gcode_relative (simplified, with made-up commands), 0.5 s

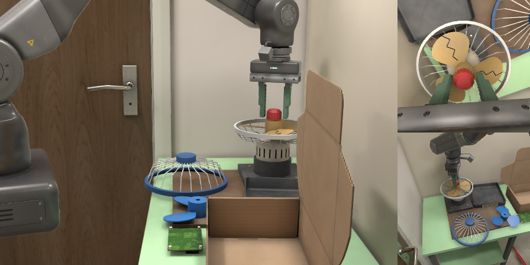R 687 101 174, 0 1 -100, -79 62 0, 43. Camera 104 -1015 416, 33 92 -23, 94 -33 0

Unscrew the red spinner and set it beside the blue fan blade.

G91 G1 X-0.3 Y0.1 Z-0.3 A-0.1 B0.1 C-18.4 S43.0
